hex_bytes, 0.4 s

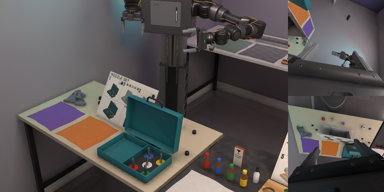R -77 678 2093, 0 100 0, 94 0 -34, 110. L 218 690 1937, -99 8 -9, -7 -99 -12, 110. Base. Camera 1230, -1 47 88, 100 2 0

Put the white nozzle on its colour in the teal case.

8008008008008008000007A0205C22C69630989000800800800
